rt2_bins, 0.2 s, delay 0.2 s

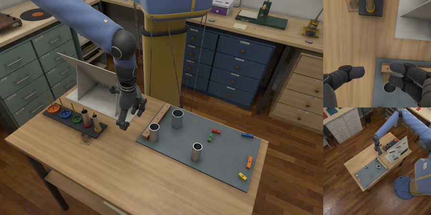R 664 -394 150, -3 1 -100, -73 68 3, 49, tips 0 -37 160, 15 35 161, -15 35 160. Base. Camera 1317 -474 853, -68 22 -70, 28 96 3

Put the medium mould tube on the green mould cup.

0 150 159 127 128 128 128 172 128 128 128 128 128 128 128 128 128 128 128 128
